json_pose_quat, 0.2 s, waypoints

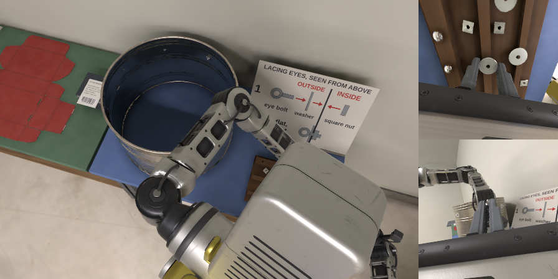R 411 -126 216, 10 86 50, 99 -12 0, 6. L 409 28 39, 1 -2 -100, -99 -13 0, 31. Base. Camera -7 46 1117, 32 25 -91, 64 -77 1
{"right": {"position": [0.411, -0.126, 0.216], "rotation": [0.572, -0.374, -0.333, -0.649], "gripper": 0.006}, "left": {"position": [0.409, 0.028, 0.039], "rotation": [0.006, 0.752, -0.659, 0.009], "gripper": 0.031}, "base": [0.000, 0.000, 0.000]}

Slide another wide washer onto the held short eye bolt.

{"right": {"position": [0.413, -0.104, 0.216], "gripper": 0.000}, "left": {"position": [0.410, 0.025, 0.075], "rotation": [0.063, 0.738, -0.670, 0.052], "gripper": 0.021}}
